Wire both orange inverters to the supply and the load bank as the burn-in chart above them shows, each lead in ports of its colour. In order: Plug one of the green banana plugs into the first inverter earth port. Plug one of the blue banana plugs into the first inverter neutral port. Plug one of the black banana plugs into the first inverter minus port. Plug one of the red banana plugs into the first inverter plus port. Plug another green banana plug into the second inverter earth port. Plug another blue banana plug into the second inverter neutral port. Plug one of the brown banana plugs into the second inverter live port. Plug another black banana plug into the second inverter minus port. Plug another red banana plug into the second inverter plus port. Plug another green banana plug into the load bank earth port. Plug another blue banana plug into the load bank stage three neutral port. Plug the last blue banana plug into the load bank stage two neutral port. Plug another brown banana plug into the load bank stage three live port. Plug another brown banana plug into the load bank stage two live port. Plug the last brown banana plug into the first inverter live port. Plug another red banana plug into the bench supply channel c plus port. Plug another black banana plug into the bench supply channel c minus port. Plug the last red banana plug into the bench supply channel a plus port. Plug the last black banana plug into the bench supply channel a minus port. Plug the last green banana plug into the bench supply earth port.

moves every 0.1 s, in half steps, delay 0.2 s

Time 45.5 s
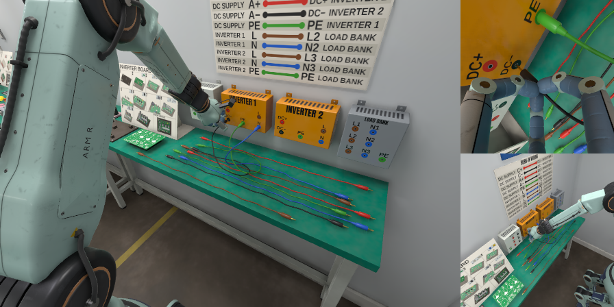C536 R489600436535576554457565437000t500494630i509504634m492504633e456500334

R502504510
R506500508
hold
hold
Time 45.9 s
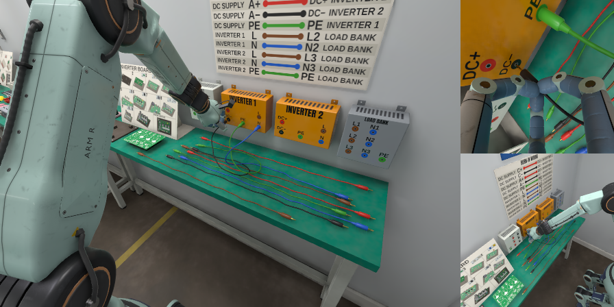C536 R489601437535576554457565437000t500495630i509504634m492504633e456501336

hold
hold
hold
hold
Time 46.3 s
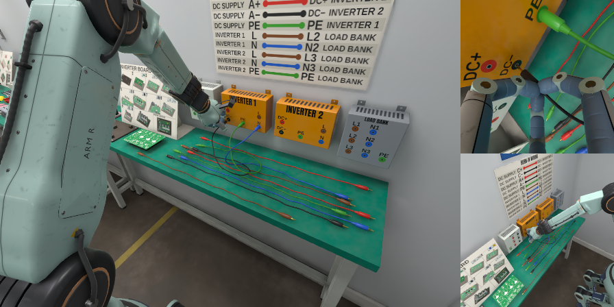C536 R489601437535576554457565437000t500495630i509504634m492505634e457501336

R503498503
R500498497
R498496493
R497494487
R499492489
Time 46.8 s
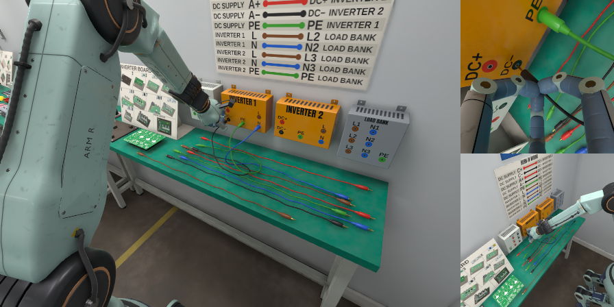C536 R489601437535576554457565437000t500495630i509504634m492505634e456501335

R501492493
R503496497
hold
hold
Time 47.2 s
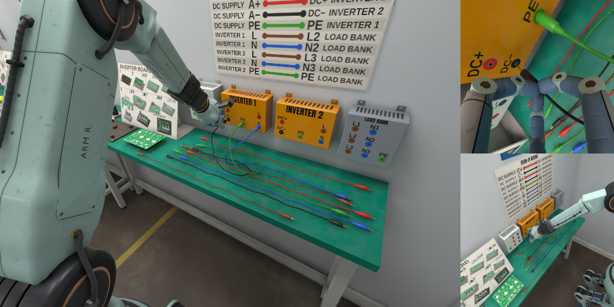C536 R489600435535576554457565437000t500495630i509504634m492505634e456499333

hold
R507494501494500501500
R509490502487498503500
R503496503
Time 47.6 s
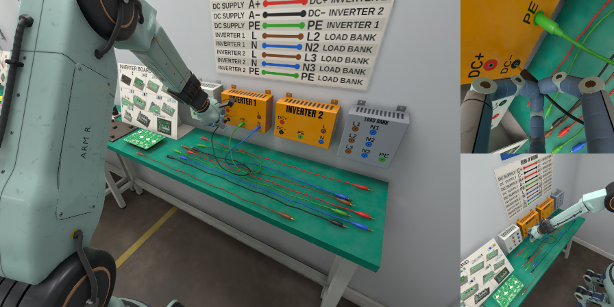C536 R489599435535576554457565437000t500495630i509504634m492505634e456499333

R499502504496498502500
R498504506
R499506504
R498506506
